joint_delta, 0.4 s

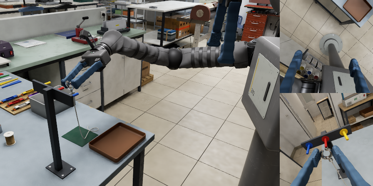R joints 73 20 -55 73 -98 56 -31, 715 75 306, 34 87 -34, 87 -44 -25, 33. L joints 138 43 -81 112 -96 145 -153, 293 174 477, 0 0 -100, 5 -100 0, 124. Camera 414 756 631, 10 -89 -44, -99 -13 4

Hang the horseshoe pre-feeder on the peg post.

R503492499489500500497492
